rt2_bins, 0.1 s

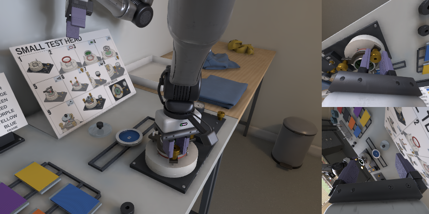R 375 42 315, 3 54 -84, 37 -79 -50, 94. L 100 358 102, 0 0 -100, 95 30 0, 25. Base. Camera 204 797 464, -13 -87 -49, -99 11 6

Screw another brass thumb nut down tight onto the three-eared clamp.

0 128 128 128 128 128 128 0 128 128 128 128 128 105 145 128 128 128
